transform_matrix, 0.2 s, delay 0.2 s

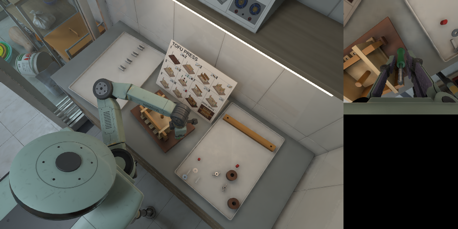R 546 -65 109, 1 0 -100, -67 -74 -1, 28. Base. Camera 234 -267 1212, 31 24 -92, 63 -77 1
matrix: 0.745 -0.667 0.009 0.546 -0.667 -0.745 0.000 -0.065 0.006 -0.006 -1.000 0.109; gripper: 0.028
base: 0.000 0.000 0.000

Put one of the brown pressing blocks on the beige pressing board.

matrix: 0.745 -0.667 0.010 0.547 -0.667 -0.745 0.000 -0.090 0.008 -0.007 -1.000 0.179; gripper: 0.068
